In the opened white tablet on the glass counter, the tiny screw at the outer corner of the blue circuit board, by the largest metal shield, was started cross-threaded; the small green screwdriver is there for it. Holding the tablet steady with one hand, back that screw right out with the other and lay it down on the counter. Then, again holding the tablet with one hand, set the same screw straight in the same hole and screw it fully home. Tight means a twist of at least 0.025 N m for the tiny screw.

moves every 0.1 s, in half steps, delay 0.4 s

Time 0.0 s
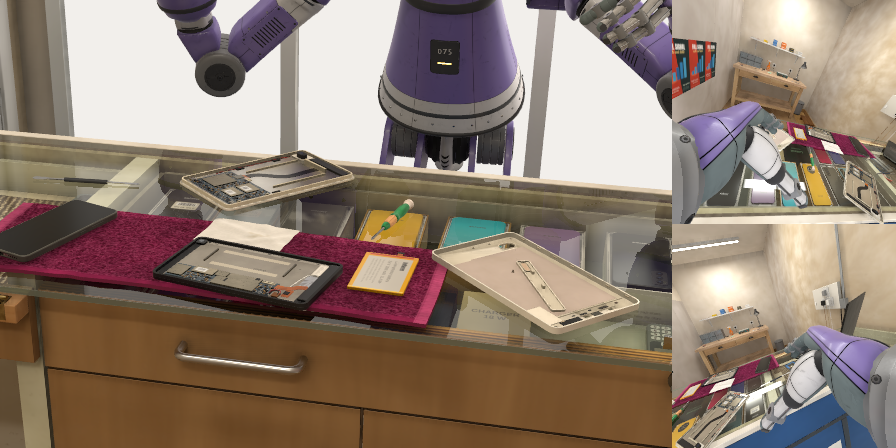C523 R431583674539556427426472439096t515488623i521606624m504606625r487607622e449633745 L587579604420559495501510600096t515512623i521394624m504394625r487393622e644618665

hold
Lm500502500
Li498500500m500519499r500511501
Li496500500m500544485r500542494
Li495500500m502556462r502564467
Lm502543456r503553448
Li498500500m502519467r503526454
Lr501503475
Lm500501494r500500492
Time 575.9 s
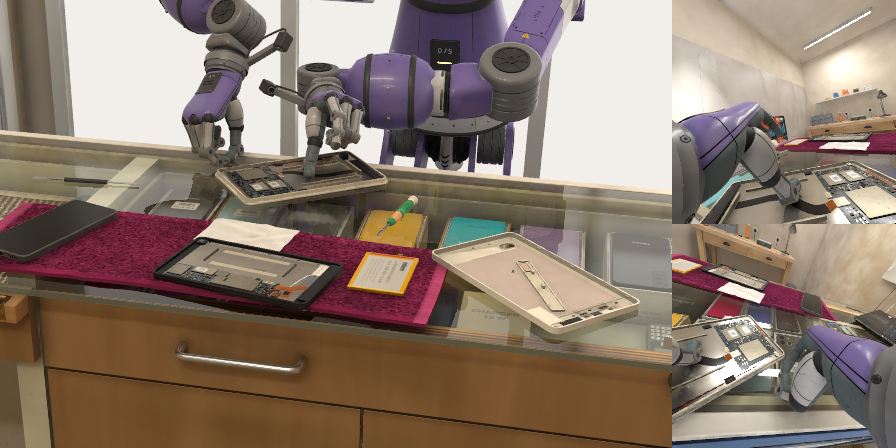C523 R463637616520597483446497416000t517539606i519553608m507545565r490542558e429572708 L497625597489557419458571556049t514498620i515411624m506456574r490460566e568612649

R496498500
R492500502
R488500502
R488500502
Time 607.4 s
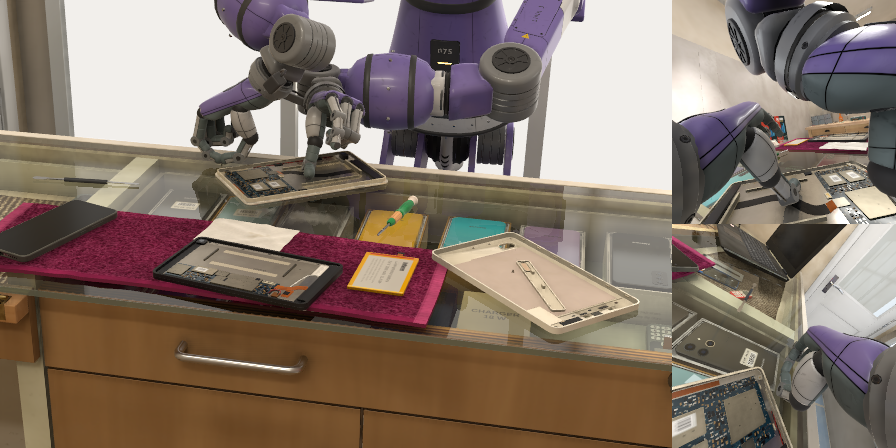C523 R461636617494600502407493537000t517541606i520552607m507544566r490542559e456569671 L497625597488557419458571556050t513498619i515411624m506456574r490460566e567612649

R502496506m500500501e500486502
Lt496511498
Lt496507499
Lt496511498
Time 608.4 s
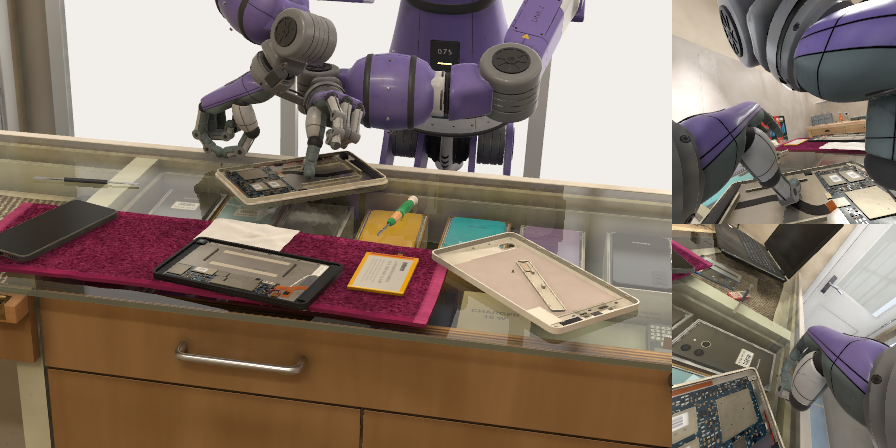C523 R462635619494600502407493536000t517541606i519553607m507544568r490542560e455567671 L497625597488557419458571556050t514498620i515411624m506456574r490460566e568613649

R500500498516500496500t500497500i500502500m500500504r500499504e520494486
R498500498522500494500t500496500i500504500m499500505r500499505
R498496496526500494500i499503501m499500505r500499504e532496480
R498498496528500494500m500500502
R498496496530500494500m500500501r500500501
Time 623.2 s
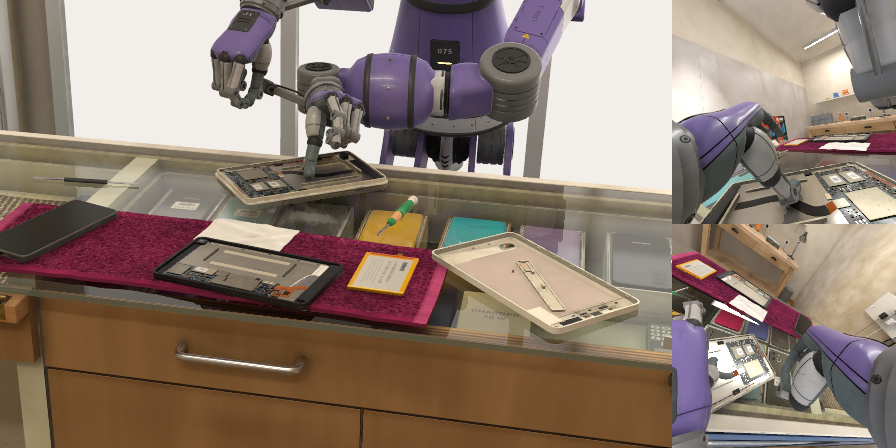C523 R470615617497600494451493413000t518540606i519552608m506543568r490541561e435556699 L497625597488557419458571556050t513498620i515411624m506456574r490460566e567612649

R498500498500468500500
R500500498500466500500
R500500498500464498500
R500502498500462498500e492502520
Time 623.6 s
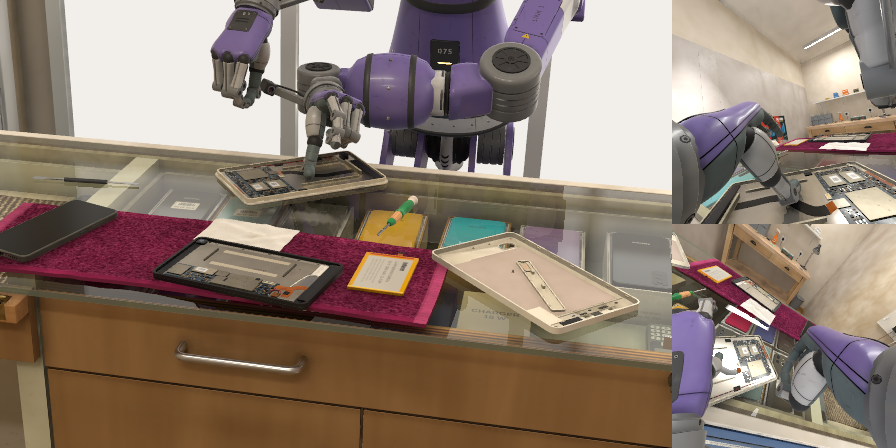C523 R470615617497600494465493407000t518540606i519552608m506543568r490541561e433558702 L497625597488557419458571556050t513498620i515411624m506456574r490460566e568612649

R498500498500462500500
R500500498500462500500
R500502500500462500500
R498502500500462500500
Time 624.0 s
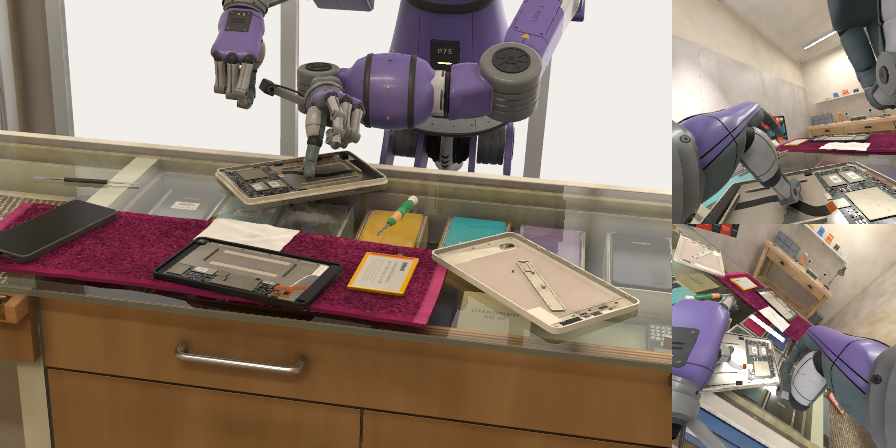C523 R470615616499600494489494401000t518540606i519552608m506543568r490541561e431560706 L497625597488557419458571556050t513498620i515411624m506456574r490460566e567612649

R498500498500462500500
R500500498500466498500
R500500498498466498500
R500500498500468500500
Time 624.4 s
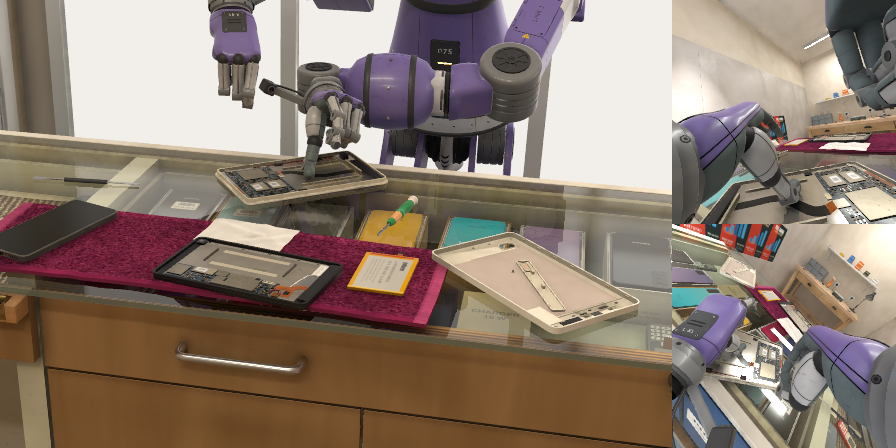C523 R470615616501600494516494401000t518540606i519552608m506543568r490541561e430561709 L497625597488557419458571556050t513498620i515411624m506456574r490460566e567612649

R500502498500472500500
R500502498500476500500
R500500500500480500500
R500502500500488500500
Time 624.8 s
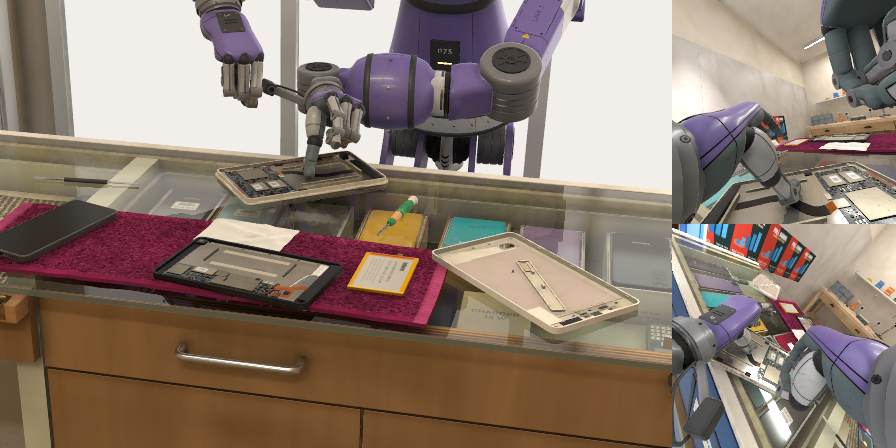C523 R470615616503600494540493409000t518540606i519552608m506543568r490541561e429564709 L497625597488557419458571556050t513498620i515411624m506456574r490460566e568612649

R500502498500494500500
hold
hold
R500500500
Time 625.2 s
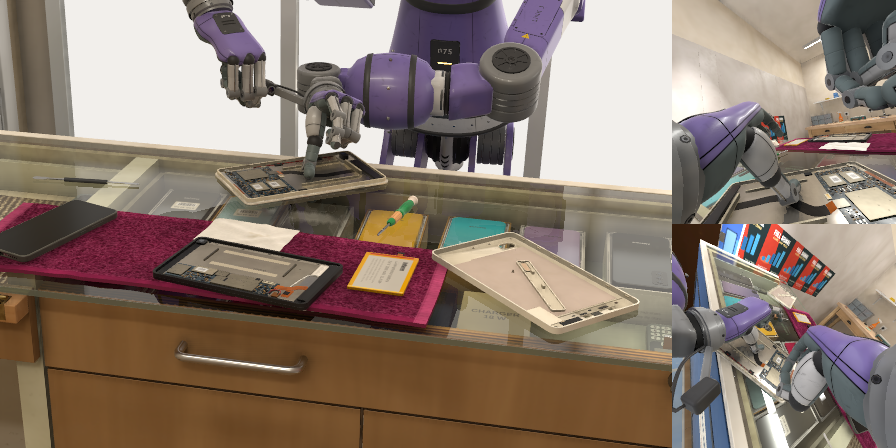C523 R470615616504600494556493418000t518540606i519552608m506543568r490541561e430566707 L497625597488557419458571556050t513498620i515411624m506456574r490460566e567612649

hold
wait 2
R498500498500510500500
R498500500500518500500e500486508
R500502500500522500500
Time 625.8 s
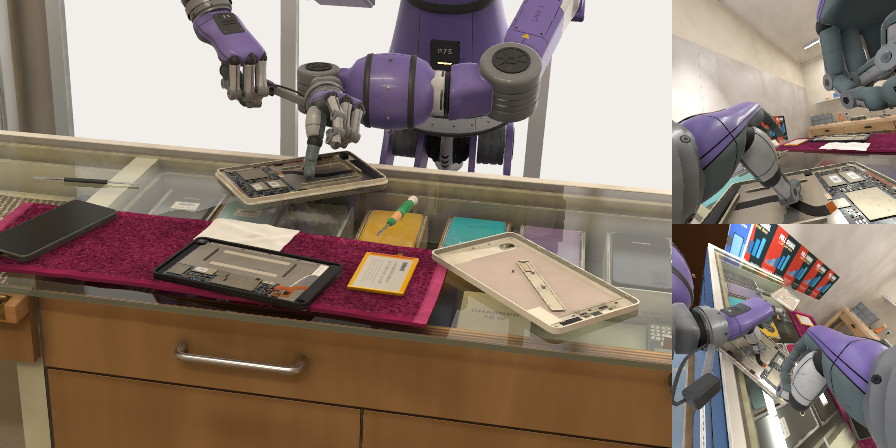C523 R470615616504600494558493419000t518540606i519552608m506543568r490541561e430566707 L497625597488557419458571556050t513498620i515411624m506456574r490460566e567612649

R500500500500522500500
R498500498500524500500
R498500498500526500500
R498502496500528500500
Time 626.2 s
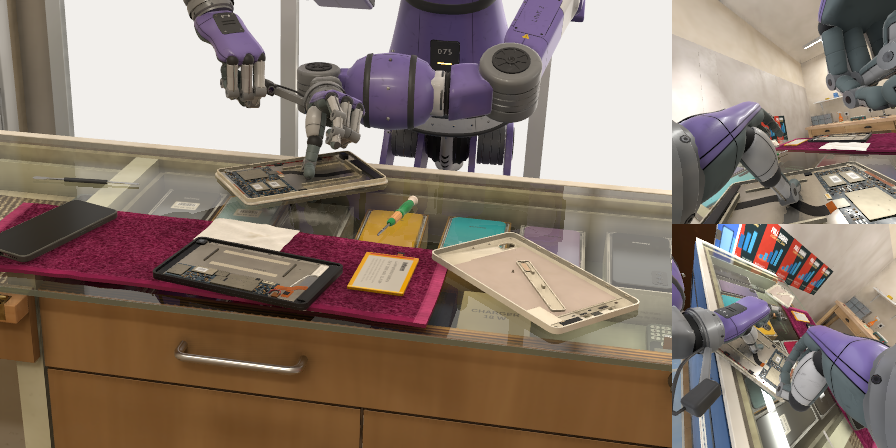C523 R470615616504600494552493415000t518540606i519552608m506543568r490541561e430565708 L497625597488557419458571556050t513498620i515411624m506456574r490460566e568613649

R498500496500528500500
R496502494500530500500
R496502494500530500500
R496502494500530500500
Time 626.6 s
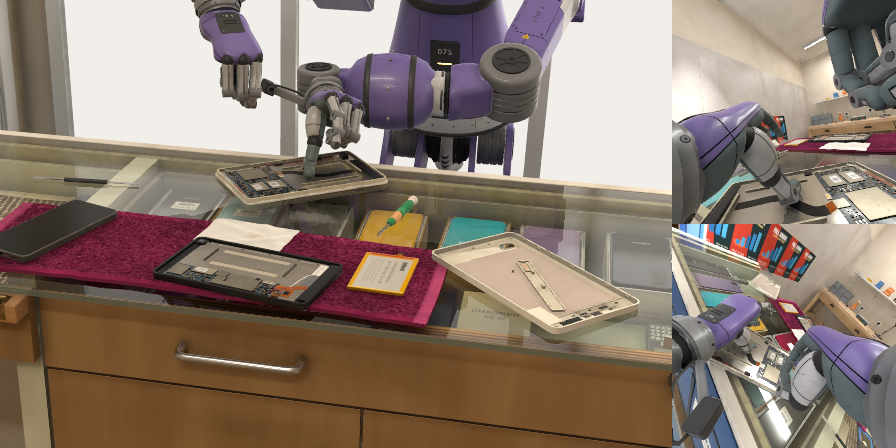C523 R470615616503600494535493407000t518540606i519552608m506543568r490541561e430563709 L497625597488557419458571556050t513498620i515411624m506456574r490460566e568613649

R496504492500532500500
R494508492500534500500e510484484
R494512492500532500500e510488482
R494512492500532500500
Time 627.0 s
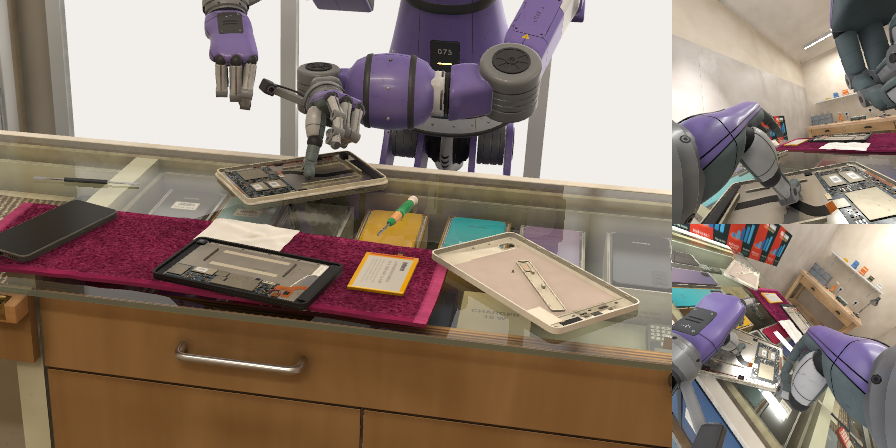C523 R469615615501600493515493401000t518540606i519552608m506543568r490541561e430562709 L497625597488557419458571556050t513498620i515411624m506456574r490460566e568613649

R494514492502534500500
R494516490500534500500
R494518490500534502500
R494520490500534502500
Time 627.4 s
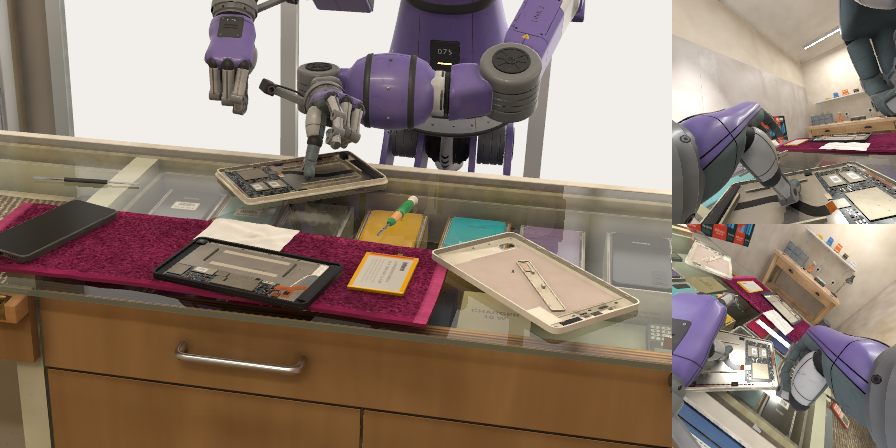C523 R468617613500600493491493401000t518540606i519552608m506543568r490541561e431559706 L497625597488557419458571556050t513499620i515411624m506456574r490460566e568613649

R494520490500536500500
R494520490500536500500e520494466
R494520490500534500500
R494520490500534500500
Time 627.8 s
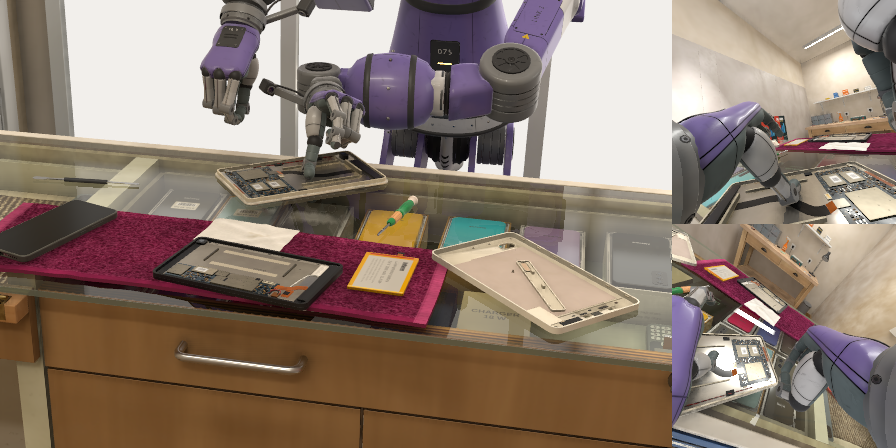C523 R467620612498600493467493406000t518540606i519552608m506543568r490541561e434559701 L497625597488557419458571556050t513498620i515411624m506456574r490460566e568613649

R494522492500532500500
R494520492500532500500
R496522492500532500500
R496520492500532500500
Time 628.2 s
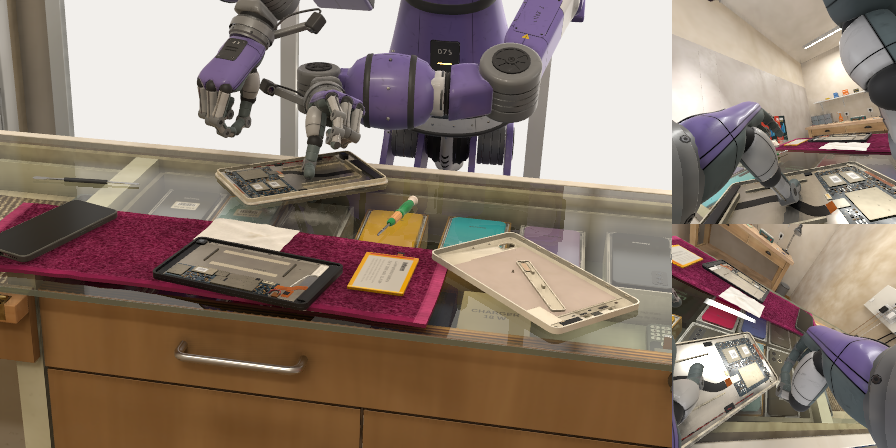C523 R465624610496600494444493417000t518540606i519552608m506543568r490541561e437559694 L497625597488557419458571556050t513498620i515411624m506456574r490460566e568613649

R496520494502530500500e526498468
R498518494502530500500e526502468
R498516494500528502500e522508472
R498516496500528502500e520508476
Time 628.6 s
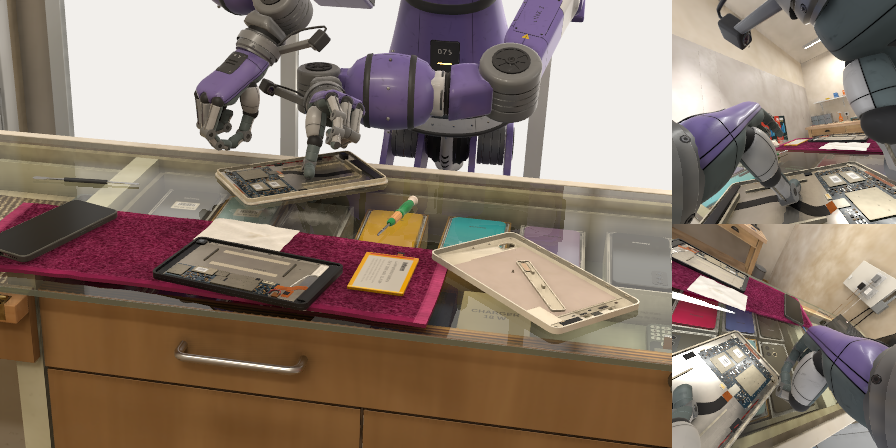C523 R464629608495600495427493432000t518540606i519552608m506543568r490541561e441560688 L497625597488557419458571556050t513498620i515411624m506456574r490460566e568613649

R498512498500526500500
R500512500500526500500
R500508498500524500500
R500508498500522500500
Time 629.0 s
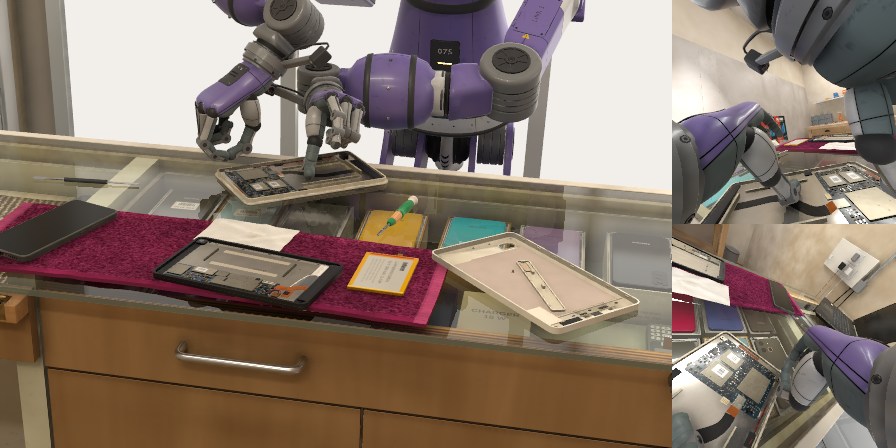C523 R464632607494600496414493449000t518540606i519552608m506543568r490541561e446561681 L497625597488557419458571556050t513499620i515411624m506456574r490460566e567613649

R500504500500520500500
R500502500
R500500498500504500500
hold
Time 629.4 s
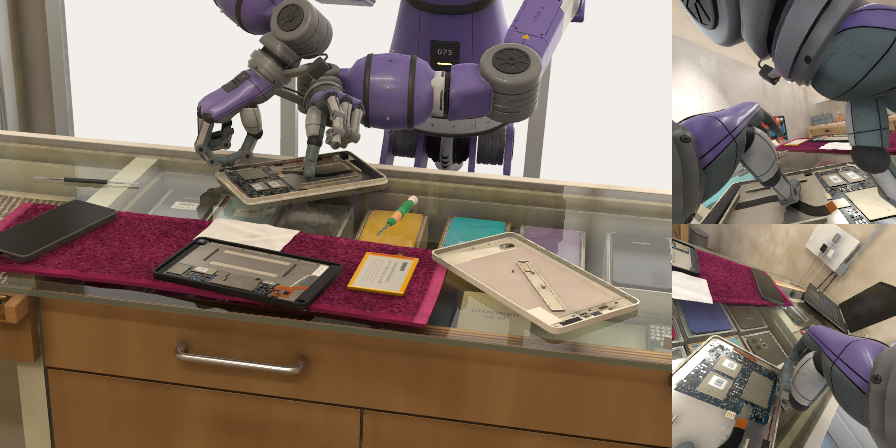C523 R464634607494600497406493466000t518540606i519552608m506543568r490541561e450563677 L497625597488557419458571556050t513498620i515411624m506456574r490460566e567613649

hold
hold
hold
hold
R500502498
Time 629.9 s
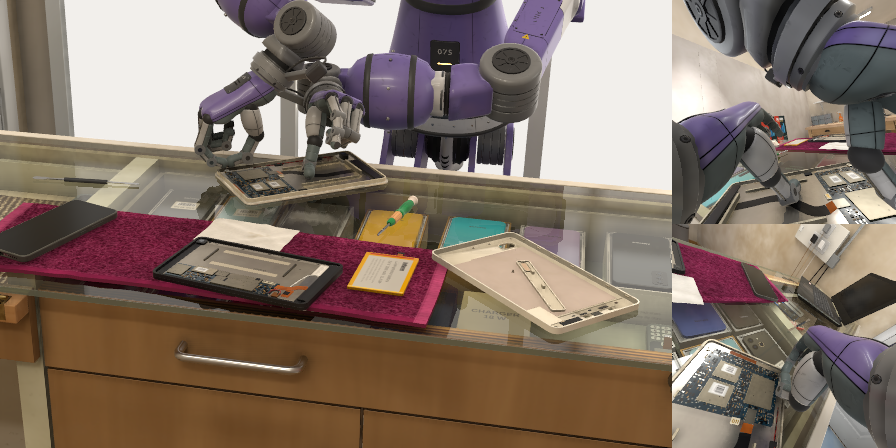C523 R464634608494600498404493473000t518540606i519552608m506543568r490541561e452564675 L497625597488557419458571556050t513498620i515411624m506456574r490460566e567613649

R500504498
R500506498
hold
hold
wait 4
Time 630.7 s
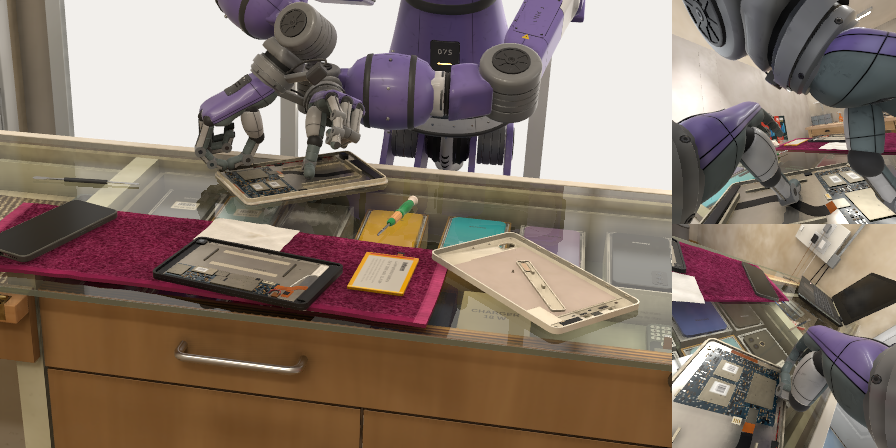C523 R464635607494600498404493473000t518540606i519552608m506543568r490541561e452564675 L497625597488557419458571556050t513498620i515411624m506456574r490460566e568613649

R500502500
hold
hold
hold
hold
hold
hold
R500502498
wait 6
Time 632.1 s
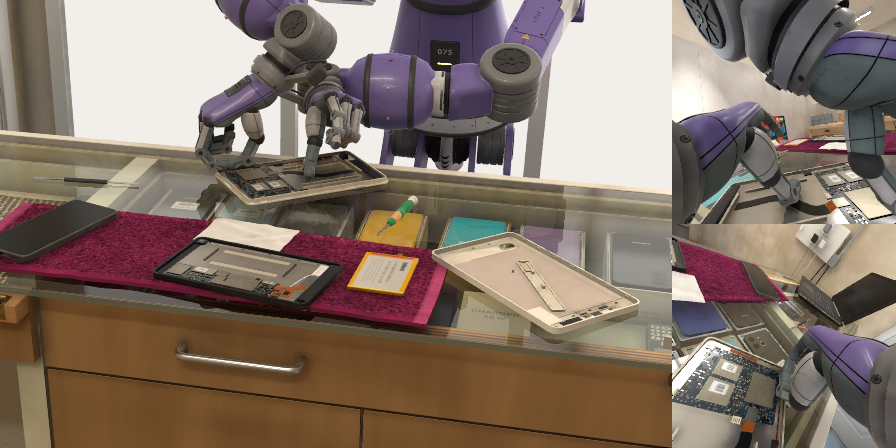C523 R464635607494600498404493473000t518541606i519553608m506543568r490541561e452564675 L497625597488557419458571556050t513498620i515411624m506456574r490460566e568613649

R500502500
hold
hold
hold
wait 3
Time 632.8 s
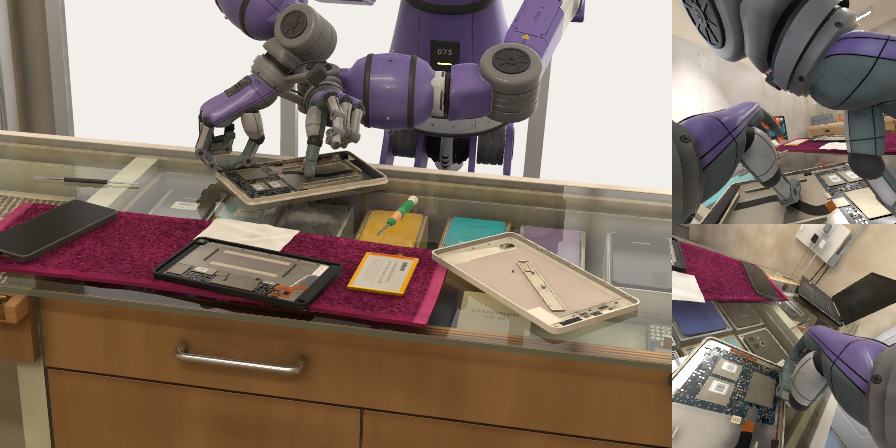C523 R464635607494600498404493473000t518541606i519553608m506543568r490541561e452564675 L497625597488557419458571556050t513498620i515411624m506456574r490460566e568613649

hold
hold
R500502498
hold
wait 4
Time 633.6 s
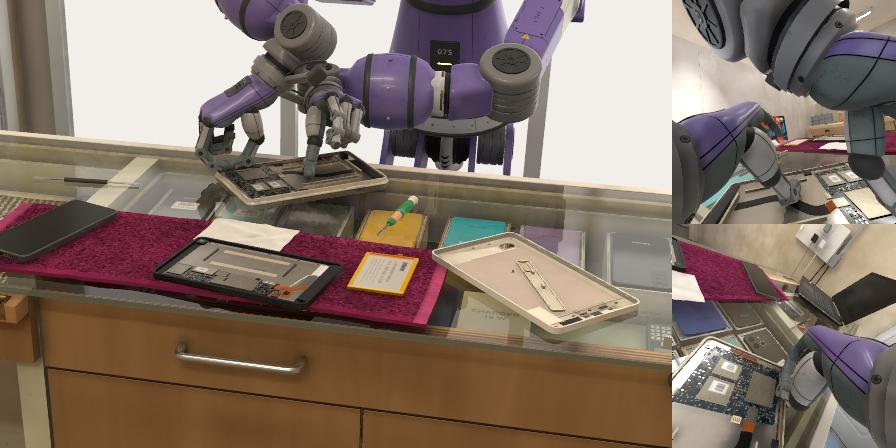C523 R464636607494600498404493473000t518541606i519553608m506543568r490541561e452564675 L497625597488557419458571556050t513498620i515411624m506456574r490460566e568613649

hold
hold
hold
hold
R500504498
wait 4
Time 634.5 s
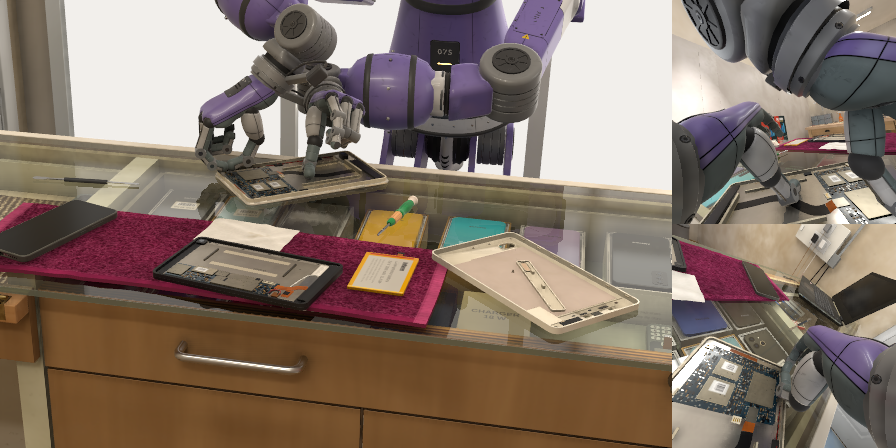C523 R464636607494600498404493473000t518541606i519553608m506543568r490541561e452564675 L497625597488557419458571556050t513498620i515411624m506456574r490460566e568613649

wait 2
Rr500500499
Rt500503499m500501499
Rm500501498
Rr500501499
Rt500502499
Rt500501500i500499500m500500501r499500500
R500502500t500499500i500501500r500499501
Rt500498500
Rt500497500i500502500
Rt500498500i500502500
hold
Ri499502500
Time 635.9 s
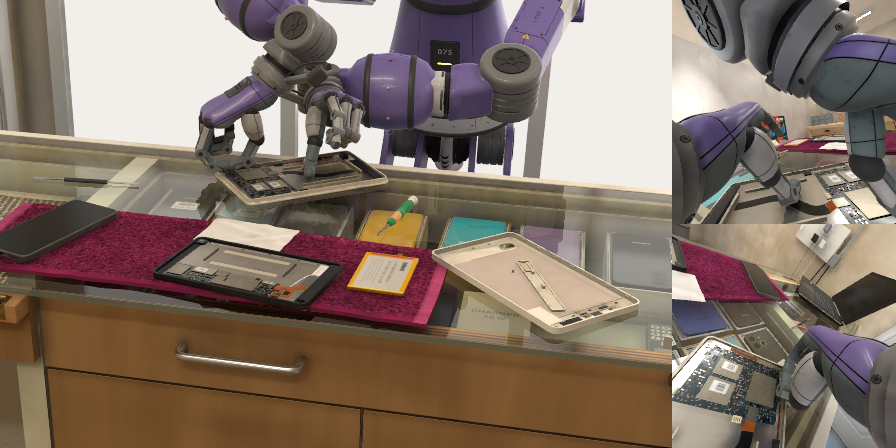C523 R464636607494600498404493473000t517541606i519553608m506544567r490541560e452565675 L497625597488557419458571556050t513498620i515411624m506456574r490460566e568613649

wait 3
Ri499501501
R500500498
hold
R500498500
R498496500
R498494500i500501500
R498494500m500500502r500500502
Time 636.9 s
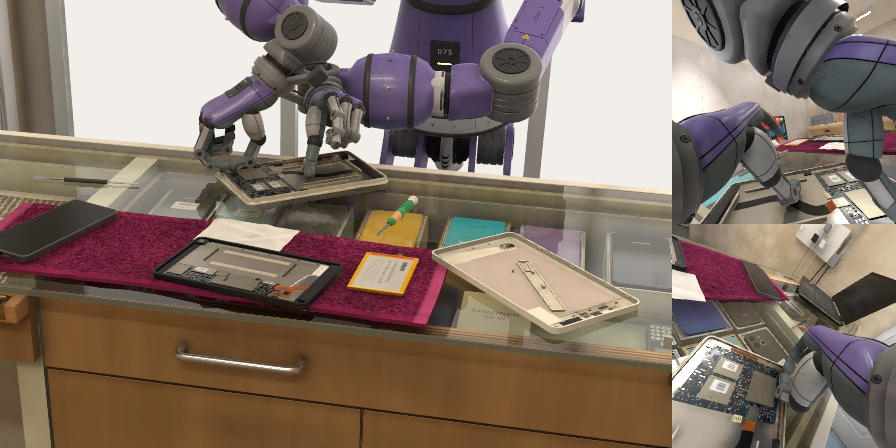C523 R464636607494600498404493473000t517538606i519556608m506544568r490541560e452565675 L497625597488557419458571556050t513498620i515411624m506456574r490460566e568613649

R500492502m500499504r500499503
R496492506r500499504
R494494508m500499504r500500504
R492496510m500500502
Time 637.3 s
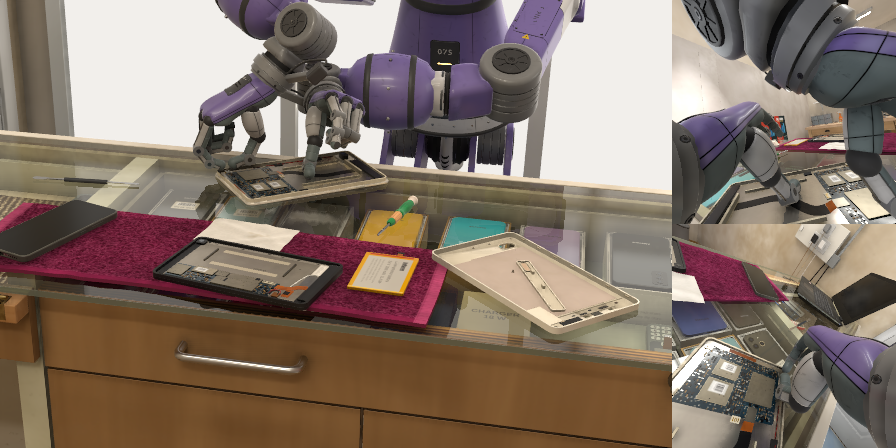C523 R464635608494600498404493473000t517538606i518556608m506544568r490541560e452564675 L497625597488557419458571556050t513498620i515411624m506456574r490460566e568613649

R494498510m500500502
Re500492502
Rm500500501
R500500498
